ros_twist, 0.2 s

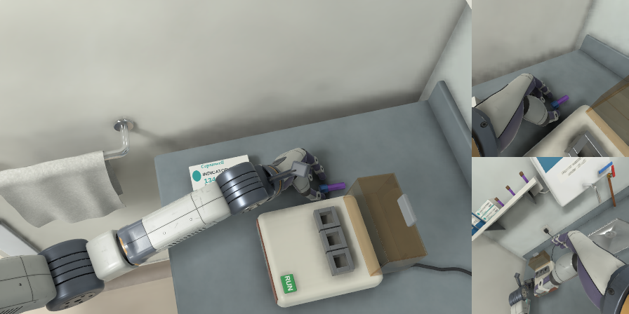R 504 28 354, 44 85 -30, 88 -47 -4, 96, tips 15 -12 123, 21 106 124, 4 106 125, -13 107 122, -28 104 102. L 739 403 18, 60 -30 -74, -33 -94 11, 19, tips 15 -23 125, 15 -70 126, 6 -43 75, -10 -40 66, -22 -39 59. Camera 520 29 914, 7 47 -88, 98 -22 -4

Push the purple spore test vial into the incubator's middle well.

right_twist: {linear: {x: 0.000, y: 0.000, z: 0.000}, angular: {x: 0.00, y: 0.00, z: 0.00}}
right_gripper: {position: 0.096}
right_thumb: {thumb_x: 0.000, thumb_y: 0.000, thumb_z: 0.000}
right_index: {index_x: 0.000, index_y: 0.000, index_z: 0.000}
right_middle: {middle_x: 0.000, middle_y: 0.000, middle_z: 0.000}
right_ring: {ring_x: 0.000, ring_y: 0.000, ring_z: 0.000}
right_little: {little_x: 0.000, little_y: 0.000, little_z: 0.000}
left_twist: {linear: {x: 0.014, y: -0.006, z: -0.020}, angular: {x: 0.00, y: 0.00, z: 0.00}}
left_gripper: {position: 0.015}
left_thumb: {thumb_x: 0.002, thumb_y: -0.005, thumb_z: 0.000}
left_index: {index_x: 0.000, index_y: 0.005, index_z: 0.000}
left_middle: {middle_x: 0.000, middle_y: 0.000, middle_z: 0.000}
left_ring: {ring_x: 0.000, ring_y: 0.000, ring_z: 0.000}
left_little: {little_x: 0.000, little_y: 0.000, little_z: 0.000}
